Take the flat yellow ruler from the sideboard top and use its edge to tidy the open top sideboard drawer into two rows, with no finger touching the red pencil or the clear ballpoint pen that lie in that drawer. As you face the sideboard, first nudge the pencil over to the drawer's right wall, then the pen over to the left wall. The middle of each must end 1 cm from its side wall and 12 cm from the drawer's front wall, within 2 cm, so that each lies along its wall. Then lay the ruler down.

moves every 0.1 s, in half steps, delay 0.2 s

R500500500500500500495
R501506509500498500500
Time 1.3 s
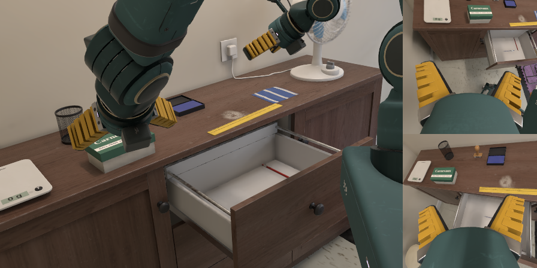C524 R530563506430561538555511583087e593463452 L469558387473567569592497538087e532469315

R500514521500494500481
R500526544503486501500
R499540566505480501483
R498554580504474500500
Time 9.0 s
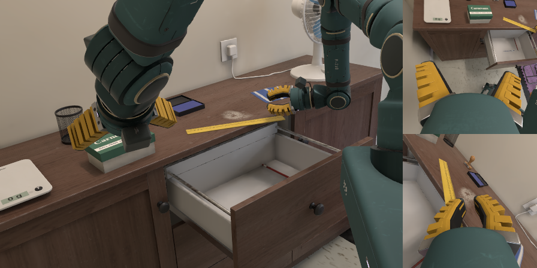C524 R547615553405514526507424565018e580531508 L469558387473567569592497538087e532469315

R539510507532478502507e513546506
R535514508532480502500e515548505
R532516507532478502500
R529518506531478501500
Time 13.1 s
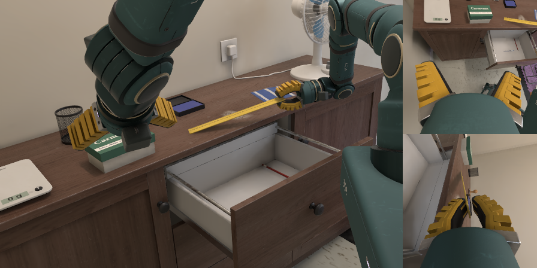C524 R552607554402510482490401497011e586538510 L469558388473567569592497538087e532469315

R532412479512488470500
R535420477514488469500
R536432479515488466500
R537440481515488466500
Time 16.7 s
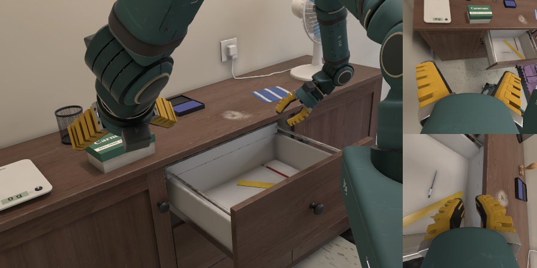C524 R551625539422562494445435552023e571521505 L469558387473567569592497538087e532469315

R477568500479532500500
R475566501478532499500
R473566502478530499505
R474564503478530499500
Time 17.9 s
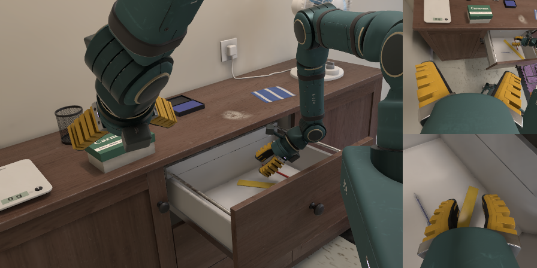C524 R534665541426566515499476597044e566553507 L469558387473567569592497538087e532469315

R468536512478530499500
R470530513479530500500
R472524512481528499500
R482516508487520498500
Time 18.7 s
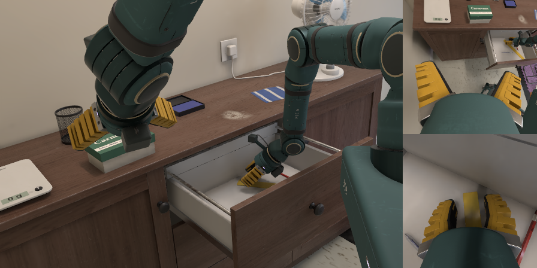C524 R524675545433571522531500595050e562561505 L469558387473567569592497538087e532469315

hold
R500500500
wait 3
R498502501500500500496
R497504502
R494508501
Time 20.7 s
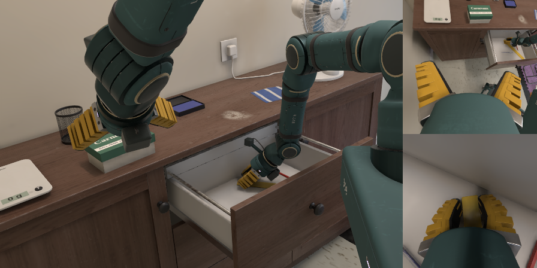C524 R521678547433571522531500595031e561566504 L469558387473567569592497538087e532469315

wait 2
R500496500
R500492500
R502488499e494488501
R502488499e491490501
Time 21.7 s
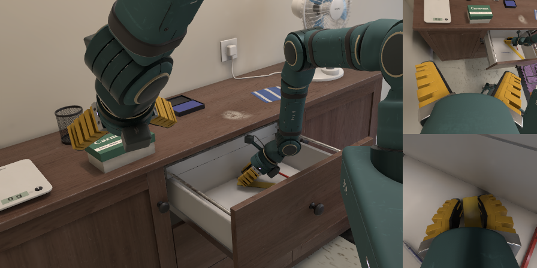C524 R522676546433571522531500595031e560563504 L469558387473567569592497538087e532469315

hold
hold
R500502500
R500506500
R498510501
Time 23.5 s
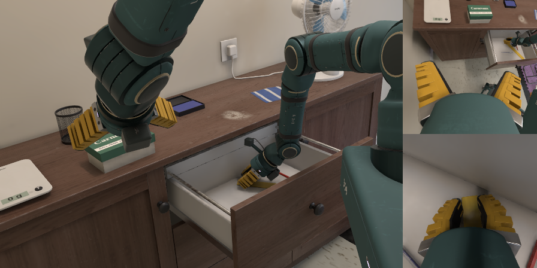C524 R521678547433571522531500595028e560566504 L469558387473567569592497538087e532469315

R500498500
R500494500
R500490500
R500488500
R500488500
R500490500
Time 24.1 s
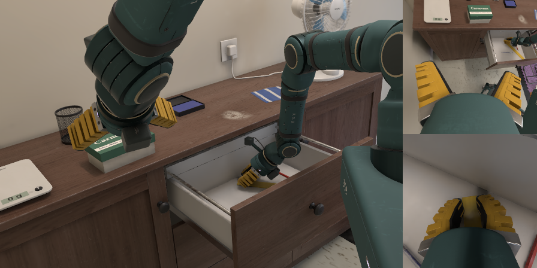C524 R521677547433571522531500595025e560564504 L469558388473567569592497538087e532469315

R500494500
hold
hold
R500500500500500500510
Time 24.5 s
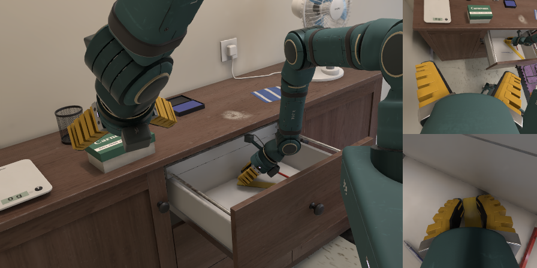C524 R521675547433571522531500595025e560562504 L469558387473567569592497538087e532469315

hold
hold
hold
hold
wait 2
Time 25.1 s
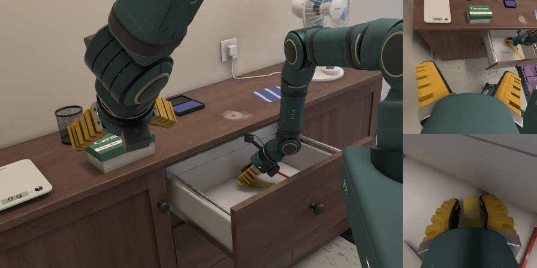C524 R521675547433571522531500595037e560562504 L469558387473567569592497538087e532469315

hold
R500504500
R500508500
R500512500
R500512500
R499512498
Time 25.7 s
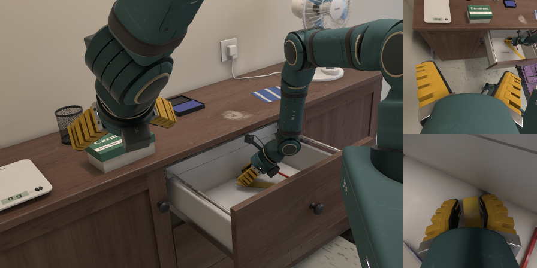C524 R521676547433571522531500595037e560564504 L469558387473567569592497538087e532469315

R498510501
R498506501
R500502500
R500502500500500500490
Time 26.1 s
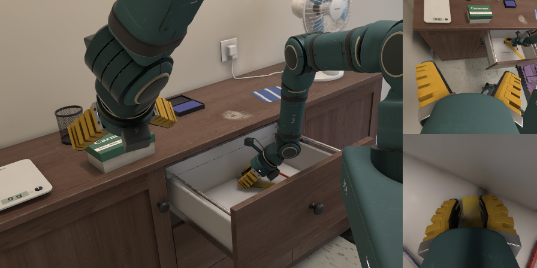C524 R521678547433571522531500595037e560566504 L469558387473567569592497538087e532469315

R500502500500500500490
R500502500500500500490
R500504500499500498491
hold
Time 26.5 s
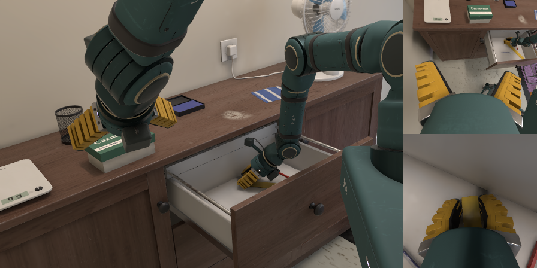C524 R521678547433570522531500595030e560566504 L469558387473567569592497538087e532469315

hold
R500502500500500500493
hold
hold
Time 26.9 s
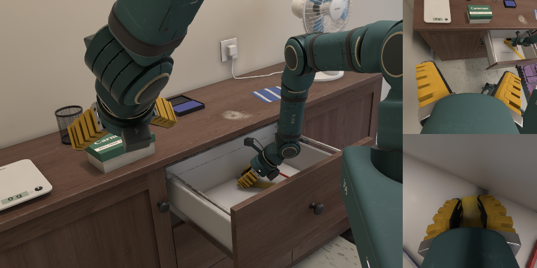C524 R521678547433571522531500595028e560566504 L469558387473567569592497538087e532469315

R498504501
R494504501500498500500
R487504498500496500500
R479504492500496500500
R471504482500494500500
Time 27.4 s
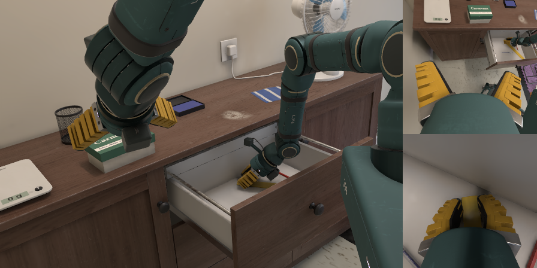C524 R521678547433571521530500595028e560566504 L469558387473567569592497538087e532469315

R466504474500490500500
R464504470500488500500
R461504469500486500500
R462504471500482500500
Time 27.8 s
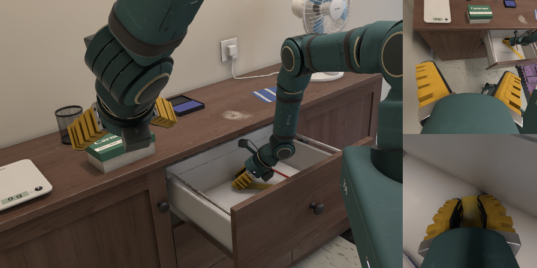C524 R515678543432571518525500597028e556566502 L469558387473567569592497538087e532469315

R462504471498480501500
R464504470498480501500
R464504470500480500500
R462504471500480500500
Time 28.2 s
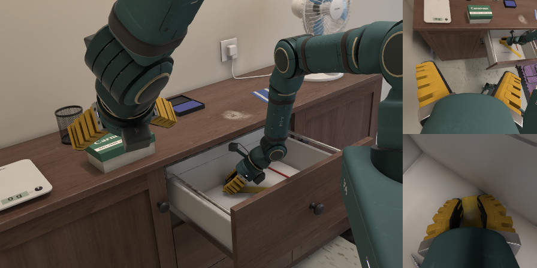C524 R507678537430571509512500599028e552567500 L469558387473567569592497538087e532469315

R462504471499480498500
R462504471499482498500
R461504469500484500500
R463504468498488501500
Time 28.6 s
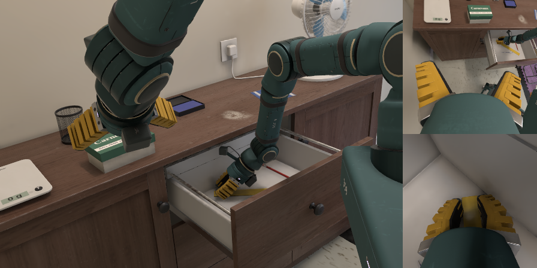C524 R499678532430571499498500600028e547568498 L469558387473567569592497538087e532469315

R461504469498490501500
R462504471500490500500
R462504471500492500500
R464504470500492500500
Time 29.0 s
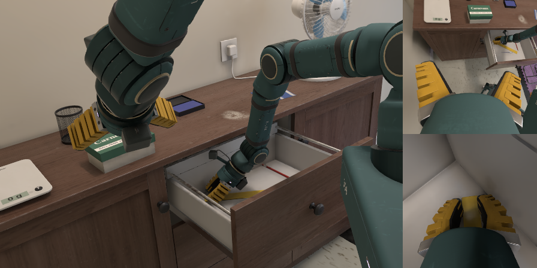C524 R492678526430571493489500599028e543568495 L469558387473567569592497538087e532469315

R461504469500492500500
R465504472500492500500
R466504474500492500500
R476504479500494500500
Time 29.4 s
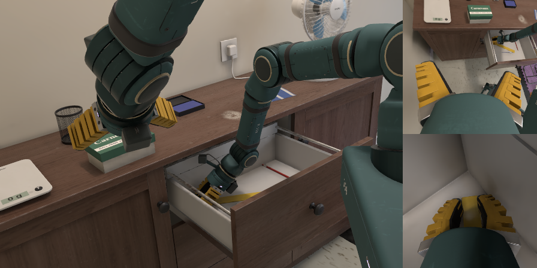C524 R484678520430571489484499599028e539569493 L469558387473567569592497538087e532469315

R485504486e484506488
R492504493497498499500
R495504496
R498504497500500500500
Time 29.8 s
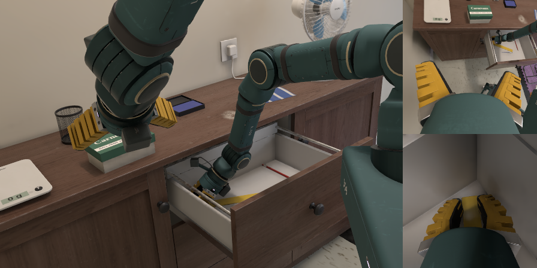C524 R480678516431571486480500598028e536569490 L469558387473567569592497538087e532469315

hold
hold
hold
R502504492500496500500
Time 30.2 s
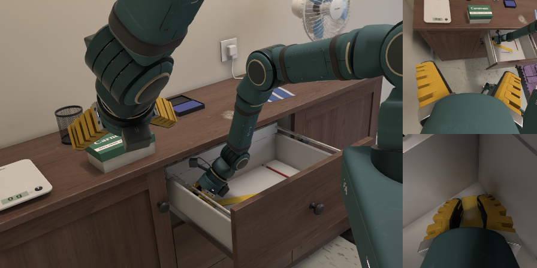C524 R479678516431571486480500598028e536569490 L469558387473567569592497538087e532469315

R505504485500494500500
R510504478500490500500
R513504471497488499500
R512504472499488498500
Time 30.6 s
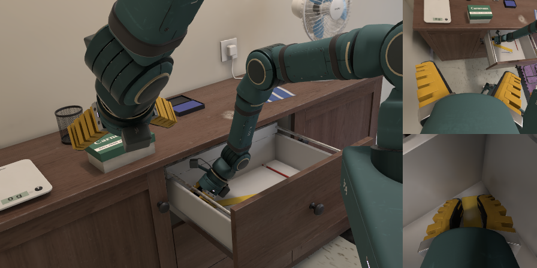C524 R481678514431571484476499597028e536568490 L469558387473567569592497538087e532469315

R510504478500486500500
R505504485500484500500
R502504492499484498500
R499504494499484498500
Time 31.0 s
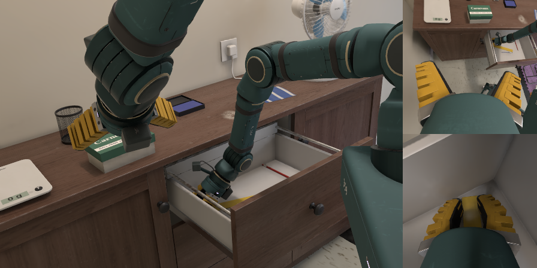C524 R483678509433571477467499594028e535568490 L469558387473567569592497538087e532469315

R500504493500484500500
R506504487500484500500
R511504480498484501500
R515504475498486501500
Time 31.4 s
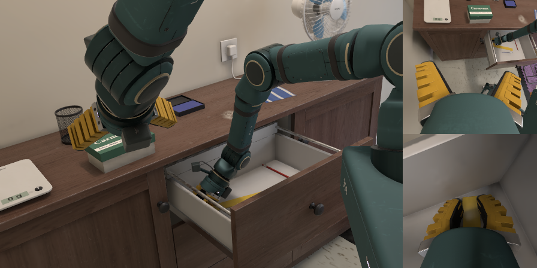C524 R483678508436571470456499590027e534569489 L469558387473567569592497538087e532469315

R518504471499486498500
R514504473499484498500
R511504480499484498500
R506504487500484500500
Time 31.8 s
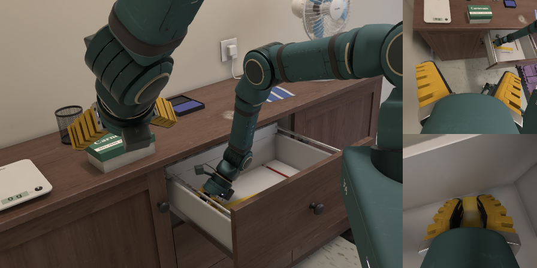C524 R486678503440571463447500585027e534568489 L469558387473567569592497538087e532469315

R499504491500486500500
R496504493499488498500
R494504494499492498510
R497504495500496500509
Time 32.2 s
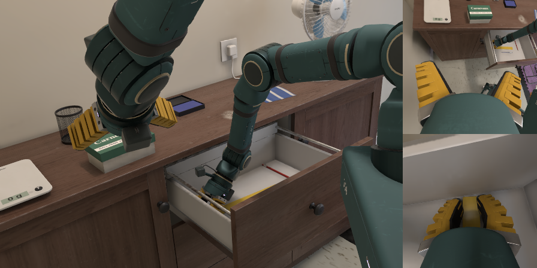C524 R486678501444571457439500579027e533569488 L469558387473567569592497538087e532469315

hold
hold
hold
R501496502
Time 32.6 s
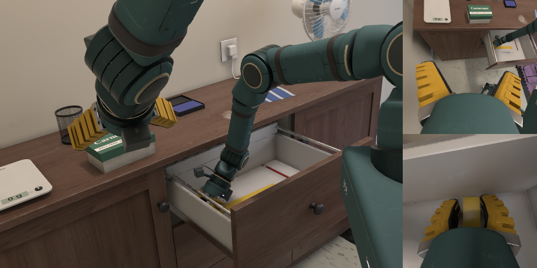C524 R486678501445571456438500578038e533569488 L469558387473567569592497538087e532469315

R505488504500502500490
R513474511504502500492
R522466517513504499492
R532466527522508499500
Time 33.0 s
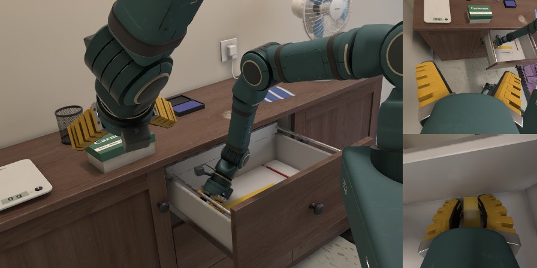C524 R487676502444572458439499579030e533565489 L469558388473567569592497538087e532469315

R543470535527510498489e514438520
R558474547533510497500e522440522
R567478556535510496493
R577482564536510498500
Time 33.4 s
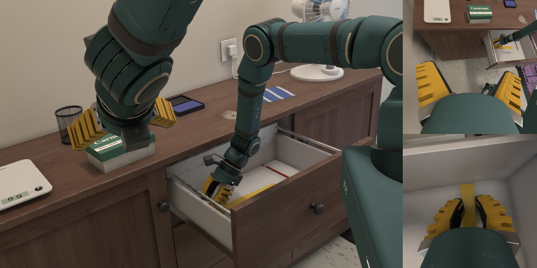C524 R496669509443579476444484581021e536551493 L469558387473567569592497538087e532469315

R580486566534510499495
R584492569533510497500
R581494568531510498495e533492518
R581498568531510498500e523502512
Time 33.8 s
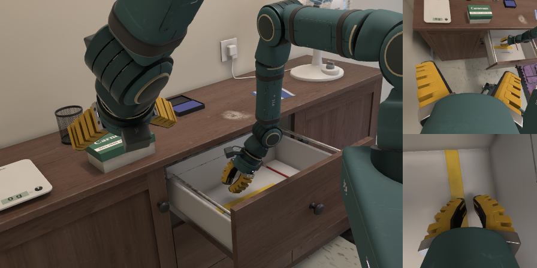C524 R514666524444583502450464579015e546544500 L469558387473567569592497538087e532469315

R583504567533512497495
R581508564535512496500
R575512561536510498500
R567518556536512498500
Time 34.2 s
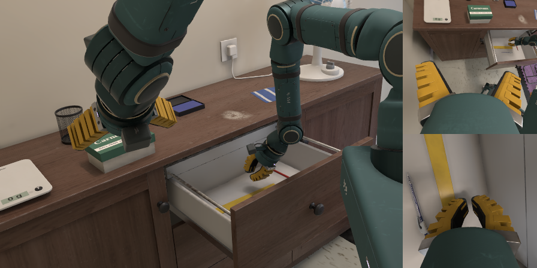C524 R531666538446580526455447572009e551546502 L469558388473567569592497538087e532469315

R559524546536512498491
R545526534536512498500
R534528522531510498500
R519524512524508498500
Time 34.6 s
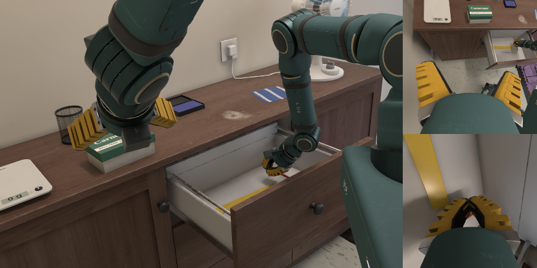C524 R544671548451571550459430559000e553556502 L469558387473567569592497538087e532469315

R508516507516506500500
hold
R499504498503500501500
R499502498
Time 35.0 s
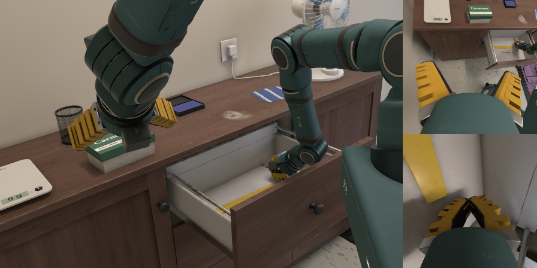C524 R547674550454565561461424552000e552562501 L469558387473567569592497538087e532469315

hold
hold
R502502496
R505504493
R508508486
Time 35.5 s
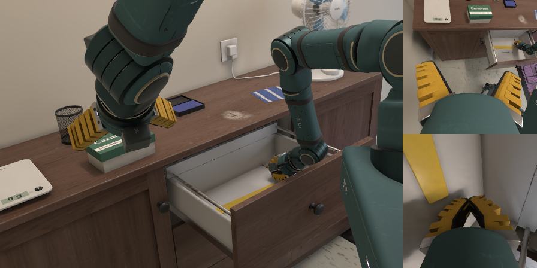C524 R547675550453564561461423551000e552563501 L469558387473567569592497538087e532469315

R509510481
R509512481
R506512490
R501510495
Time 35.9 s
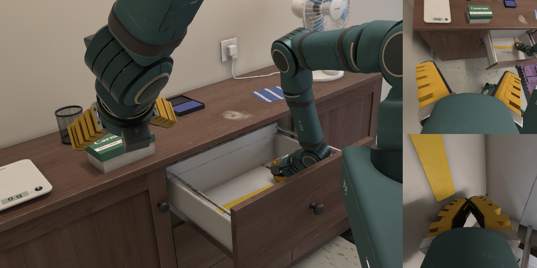C524 R549676547453564561461423551000e552565501 L469558387473567569592497538087e532469315

R501508497
R501510497
hold
hold
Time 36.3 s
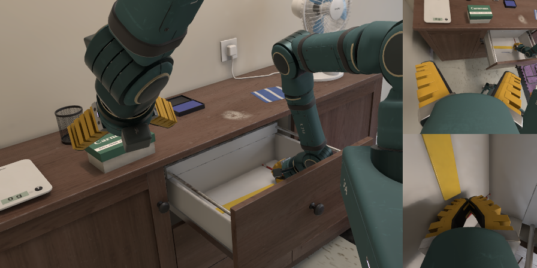C524 R549677546453564561461423551000e553565501 L469558387473567569592497538087e532469315

R499508498
R498506497
R495506496
R493504492
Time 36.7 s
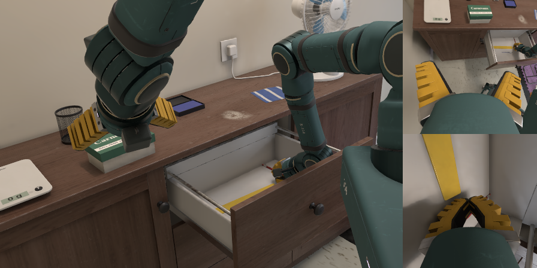C524 R549677546453564561461423551000e552565501 L469558387473567569592497538087e532469315

R489504490
R488504491
R490504492
R493504495
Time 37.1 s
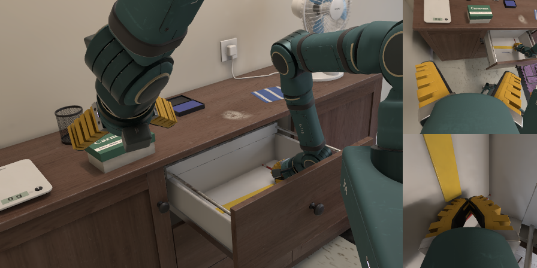C524 R548677545454564561461423551000e552565501 L469558387473567569592497538087e532469315

hold
R495504496500500500500
hold
hold
R496502498
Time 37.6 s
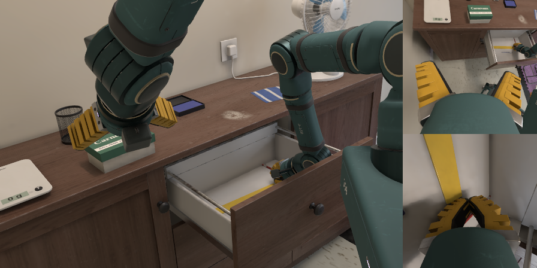C524 R548677545454564562461423551000e551565500 L469558387473567569592497538087e532469315

R495498499
R493492500
R491486501
R492484502
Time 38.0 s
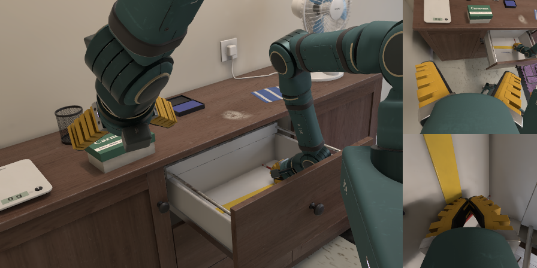C524 R548676545454564562461423551000e551564500 L469558388473567569592497538087e532469315

R489482504
R487482505
R487482505
R489482504
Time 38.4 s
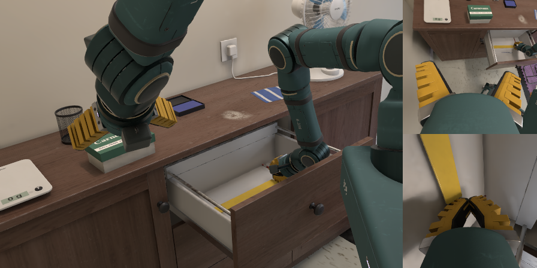C524 R547673546454564562461423551000e550560501 L469558388473567569592497538087e532469315

R487480505
R487482505
R486482504
R489484502
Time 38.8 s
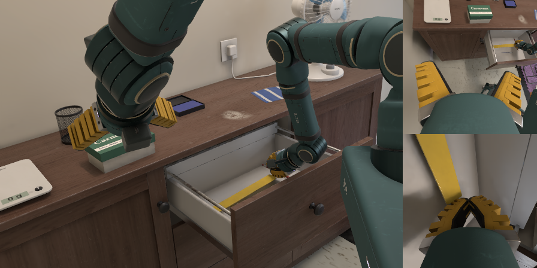C524 R545669547454564562461423551000e549557501 L469558388473567569592497538087e532469315

R491484501
R493488500
R493492500
hold
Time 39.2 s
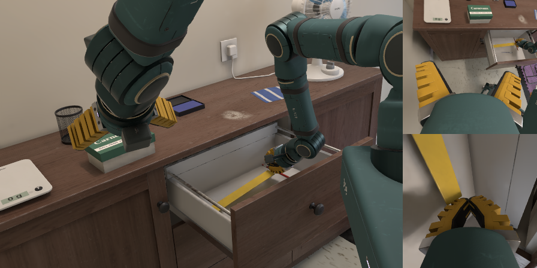C524 R544665548454564562461423551000e548553501 L469558388473567569592497538087e532469315

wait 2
R495492499
R494484497
R492472493
R490462492
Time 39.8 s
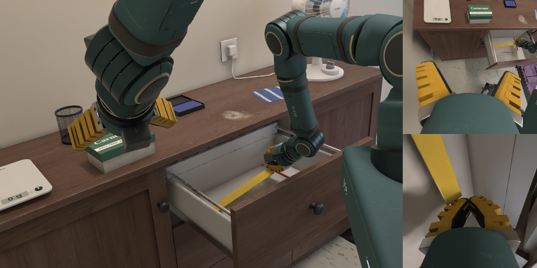C524 R543664548454564562461423551000e548551501 L469558388473567569592497538087e532469315

R487454489
R486452487
R484452488
R481452488498498501500
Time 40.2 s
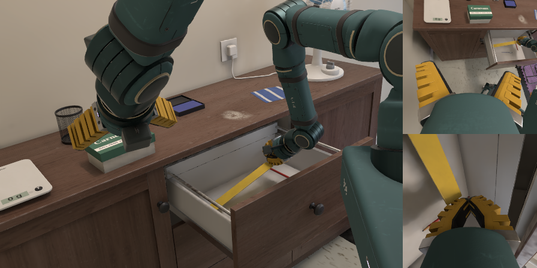C524 R542656547454564562461423551000e546542500 L469558388473567569592497538087e532469315

R479452487498496501500
R478454485498494501500
R475454485500492500500
R474456483500490500500
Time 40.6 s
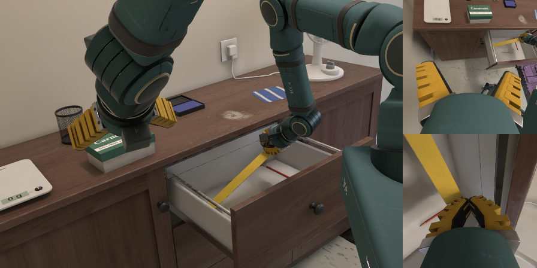C524 R539645545453564561460423550000e545531498 L469558387473567569592497538087e532469315

R473456481498488501500
R473458481498488501500
R470460480498488501500
R467460480498488501500
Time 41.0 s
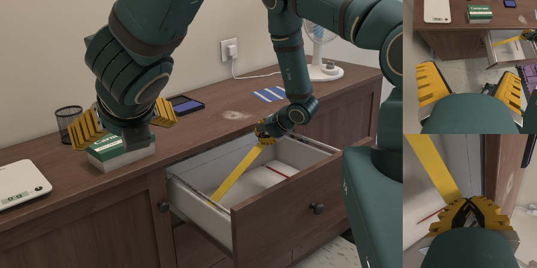C524 R535635541449564557457423547000e545522495 L469558387473567569592497538087e532469315

R466460478500488500500
R467464475500488500500e504460484
R465466476498488501500
R464466475498488501500
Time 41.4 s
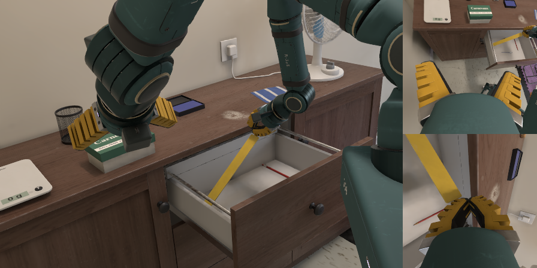C524 R529626538445564553453423544000e545513491 L469558387473567569592497538087e532469315

R464470475498488501500
R466474478498490501500
R478482485500494500500
R485486490500496500500
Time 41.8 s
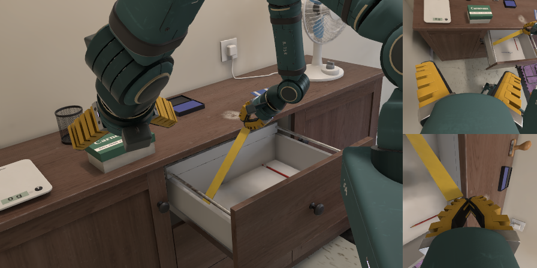C524 R522619533440564548450423540000e546506487 L469558387473567569592497538087e532469315

R493494495500496500500
R497498499
hold
hold
